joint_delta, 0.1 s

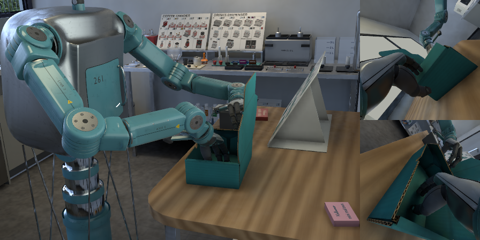R joints 56 27 -66 88 64 -51 -38, 516 -42 19, 25 -1 -97, 13 99 2, 38, tips 15 20 124, 21 73 125, 4 74 125. L joints 37 36 -36 76 128 -54 -101, 534 133 82, 33 -63 -70, -5 73 -68, 50, tips 15 -14 125, 21 -79 126, 4 -79 125. Torso joints 300. Base. Camera 831 -1115 539, -35 88 -31, 93 36 -5

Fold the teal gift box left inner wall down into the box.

R496493493484493503495508t501498500i501512501m500499500 L503480490512477533508501t500500500i500500500m500500500 B500500500
